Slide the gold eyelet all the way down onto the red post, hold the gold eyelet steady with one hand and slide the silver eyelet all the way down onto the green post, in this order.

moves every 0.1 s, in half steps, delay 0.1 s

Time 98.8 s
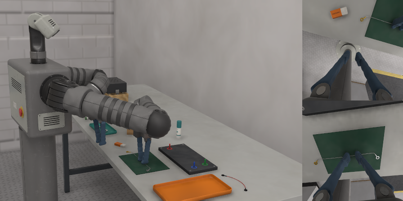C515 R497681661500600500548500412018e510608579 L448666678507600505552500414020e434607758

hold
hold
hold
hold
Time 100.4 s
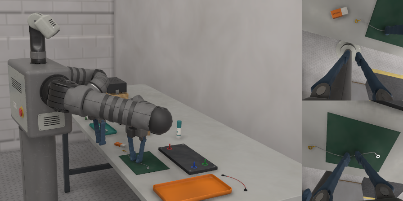C515 R487681663501600500580500440018e512605584 L448666678507600505552500414020e434607758

R469504505499466502500 L499498502
R482504502
hold
R494504498
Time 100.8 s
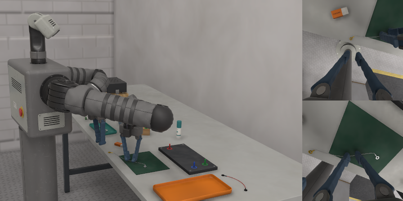C515 R483681664501600500589499455018e513605587 L448666679507600505552500414020e434607758

hold
hold
R496504499500498500500
hold
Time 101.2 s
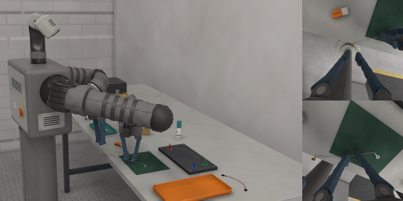C515 R483681664500600500590500456018e513605587 L448666679507600505552500414020e434607758

hold
R498504499
hold
hold
